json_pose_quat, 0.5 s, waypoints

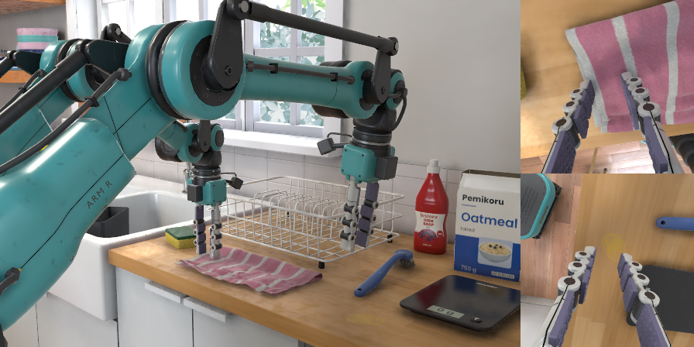R 674 160 1068, -5 14 -99, 95 31 0, 30. L 574 599 945, 0 0 -100, 34 -94 0, 35. Camera 88 -651 1350, 44 88 -17, 90 -45 0
{"right": {"position": [0.674, 0.160, 1.068], "rotation": [0.059, -0.584, -0.809, -0.042], "gripper": 0.030}, "left": {"position": [0.574, 0.599, 0.945], "rotation": [0.000, 0.985, 0.173, 0.000], "gripper": 0.035}}

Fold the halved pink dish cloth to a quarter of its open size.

{"right": {"position": [0.674, 0.160, 1.069]}, "left": {"position": [0.575, 0.598, 0.934], "rotation": [0.000, 0.985, 0.172, 0.001]}}
